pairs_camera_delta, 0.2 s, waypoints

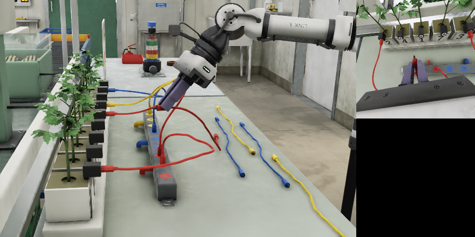R -26 -32 949, -62 78 4, -30 -28 91, 11. Base. Camera 432, 2 -96 -29

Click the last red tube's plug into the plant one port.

position x=-44 y=+40 z=+17 rotation rx=-0.1 ry=+8.1 rz=+2.4 grip=-10 | base forward=+0 left=+0 turn_left=+0.0
